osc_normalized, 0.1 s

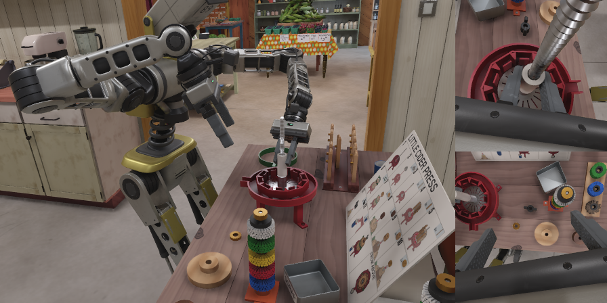R 426 -296 1126, 37 21 -90, 48 -87 0, 110. L 435 -19 934, 2 -74 -67, -100 -3 0, 26. Base. Camera 802 -896 1394, -49 77 -41, 86 51 -6

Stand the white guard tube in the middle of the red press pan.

[0.000, 0.000, 0.000, 0.000, 0.000, 0.000, -1.00, 0.000, 0.000, -0.003, 0.000, 0.000, 0.000, 0.63, 0.000, 0.000, 0.000]
